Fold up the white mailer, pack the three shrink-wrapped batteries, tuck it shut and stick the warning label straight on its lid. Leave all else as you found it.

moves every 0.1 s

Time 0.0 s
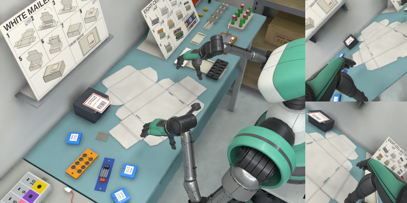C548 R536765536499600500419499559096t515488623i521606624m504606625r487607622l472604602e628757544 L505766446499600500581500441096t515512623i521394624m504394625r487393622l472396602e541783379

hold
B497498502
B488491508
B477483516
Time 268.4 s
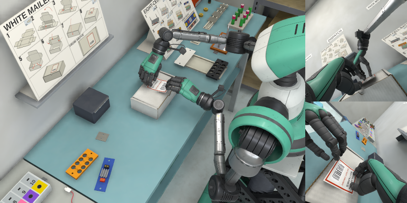C548 R495777533493600502446498416022t515529624i521566625m504566626r488566621l473568609e589746564 L516770517426550544546586480025t515473624i521433625m504434625r487433622l472431609e564792408

L469491470493499492500e485493480
Ri500500501 L460493474490499488500e480492488
R500505501 L457498481489499487500
L461505490490500488500
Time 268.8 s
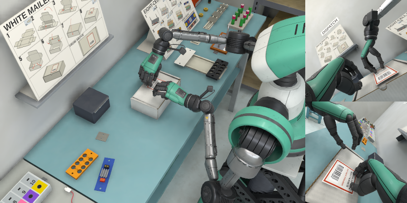C548 R495777533493600503446499416022t515528624i521566625m504566626r488566621l473568609e589746564 L502768506434566536558575470025t515473624i521434625m504434625r487433622l472431609e556789402

L468515499494500490500
L478519503497499494500
Rt500498501 L489517503
L497510501499500499500
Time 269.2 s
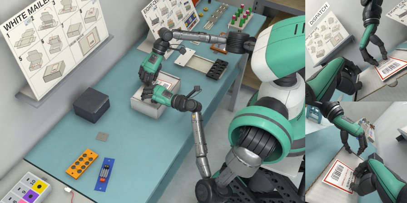C548 R495777533493600502446498416022t515528624i521566626m504566626r488566621l473568609e589746564 L492775506441574532565567466024t515472624i521434625m504434625r487433622l472431609e552787404

Ri500499500 L500505501
L499504501500500500500
Rt500497500 Lt500504501
Lt500505501
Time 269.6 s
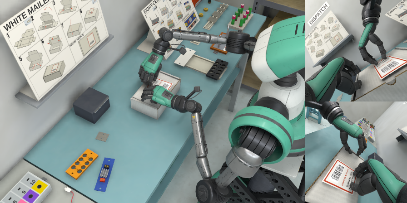C548 R495777533493600502446498416022t515528624i521565626m504566626r488566621l473568609e589746564 L493775506441574532565567465021t515469623i521434625m504434625r487433622l472431609e553787403

Lt500506501
L499505501t500507502
L499506501
L499508501t500508502
Rt501498501i501501500 L498508501t500510502
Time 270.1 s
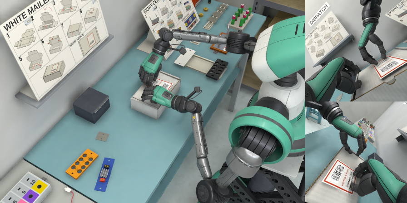C548 R495777533493600502446498416022t514528624i521565625m504566626r488566621l473568609e589746564 L493775506441574532565567465020t515468623i521434625m504434625r487433622l472431609e553788403

Lt500511502
Lt500512502
Lt500513502
Lt500514502
R503505498501499499500t502497501 Lt500515503
R509505491502500498500t502496501i499500500 Lt500516503
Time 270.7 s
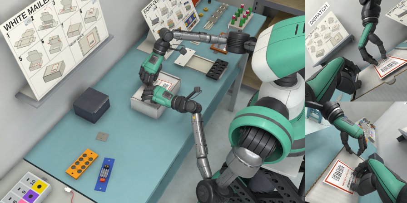C548 R496777532493600504447499415023t514528625i522565625m504566626r488566621l473568609e589746564 L493775506441574532565567465020t515469623i521434625m504434625r487433622l472431609e553788403

R515504487 Lt500517503
R518504488t503498500 Lt501518502
R520505489t502500500i500502500
R521505490 Lt500519502
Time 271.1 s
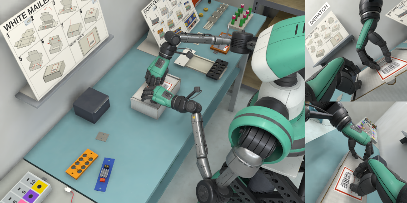C548 R503778526494600504446500416025t515526625i521565625m504566626r488566621l473568609e594748567 L493775506441574532565568465021t515469623i521434625m504434625r487433622l472431609e553788403

R521504490t502501500
R522504490 Lt500520503
R517504493t502501500 Lt500521503
R509503497i501501501
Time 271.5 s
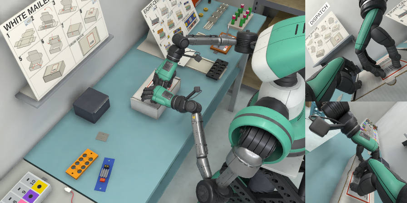C548 R511778523494600504446500416024t515527625i520566625m504566626r488566621l473568609e600750570 L493775506440574532565568465021t515470624i521434625m504434625r487433622l472431609e553788403

R502503499t501501500 Lt500522502
Rt501501499
R500503500500499499500t499501500 Lt500523502
hold
hold
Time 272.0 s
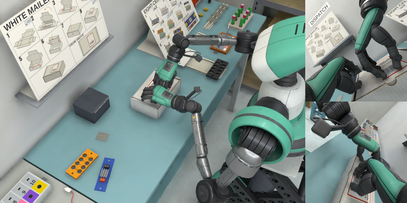C548 R511778523494600504447500415022t516528624i521565625m504566626r488566621l473568609e600750570 L492775506440574532565568466022t515470624i521434625m504434625r487433622l472431609e553788403

R501503504t499500500 Lt500524501
R504504510499500500500
R504504512498500500500 Lt500524501
R501504512 Lt500525501
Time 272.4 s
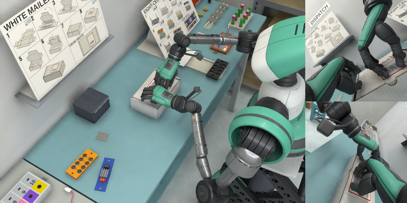C548 R512778525493600502447498415024t515529624i522569626m504566626r488566621l473568609e603751571 L492775506440574532565568466022t516471624i521434625m504434625r487433622l472431609e553788403

R494504510i500497500
R488504510i500496499
R481504511t499498500i499497499
R476504514 Lt499525502
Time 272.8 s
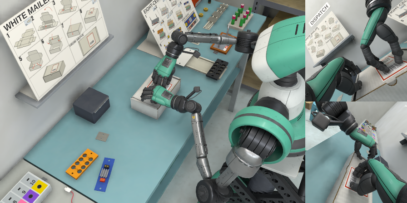C548 R510778528494600502447498415021t517529624i522565625m504566626r488566621l473568609e600750570 L492775506440573532565568466023t516471623i521434625m504434625r487433622l472431609e553787403

R470503516t497497500
R466503518t496497501
R471504516i500501501
R484504509t495497501
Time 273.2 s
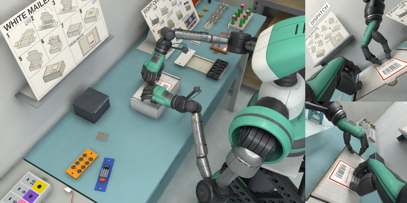C548 R498777534494600502447499415021t517529624i521564625m504566625r488566621l473568609e590747565 L492775506440573532565568466023t515472623i521434625m504434625r487433622l472431609e553787403

hold
Rt494497500i500501500
Ri500502500 Lt499525502
R496505503500500501500
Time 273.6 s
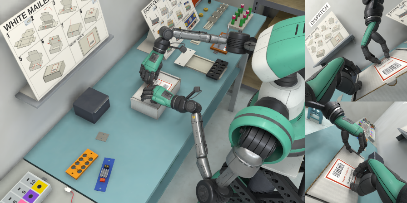C548 R496777535494600502447499415022t515528624i521565625m504566626r488566621l473568609e589746564 L492775506440573532565568466023t515471624i521434625m504434625r487433622l472431609e553788403

R493505504t496498500
R492505503500499501500
R494505500
R495505497
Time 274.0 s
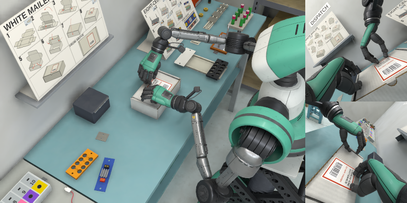C548 R494777535493600503447498415025t514525625i521566625m504566626r488566621l473568609e588746563 L492775506440573532565568466023t515472624i521434625m504434625r487433622l472431609e553788403

R494505494500500500500t497501500
R494505494
R496505496500500500500t499505500
Rt500506499i500499500
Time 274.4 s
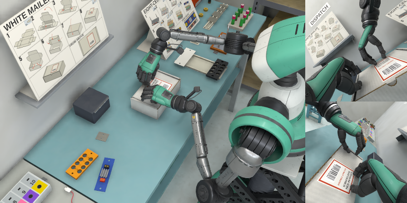C548 R492777533493600503447499415028t512523625i521566625m504566626r488566621l473568609e586746562 L492775506440573532565568466023t515472624i521434625m504434625r487433622l472431609e553788403

Rt501507499
Rt502508499
R499500501t502500499i500506500m500505500r500505500l500505500 L499504501t500533500i500493500m500493500r500493500l500493500
R500491501t503492500i500514500m500511500r500511500l500511500 L499494500t500541498i500487500m500487500r500489500l500487500
